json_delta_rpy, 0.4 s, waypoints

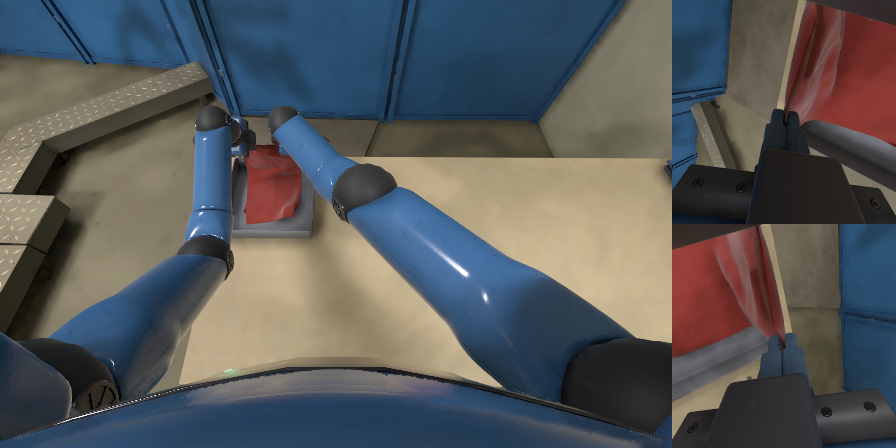R 747 128 956, 52 7 -85, 85 -3 52, 5. L 749 253 956, 53 -8 -85, -85 -1 -53, 5. Base. Head 0 60. Camera 97 0 1628, 50 0 -87, 0 -100 0

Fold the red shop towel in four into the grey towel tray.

{"right": {"position": {"x": -18.9, "y": 0.8, "z": 25.7}, "rotation": {"roll": 0.2, "pitch": -1.6, "yaw": 0.0}}, "left": {"position": {"x": -18.7, "y": 0.3, "z": 26.3}, "rotation": {"roll": 0.0, "pitch": -1.2, "yaw": 0.0}}, "head": {"pan": -0.1, "tilt": 0.0}}
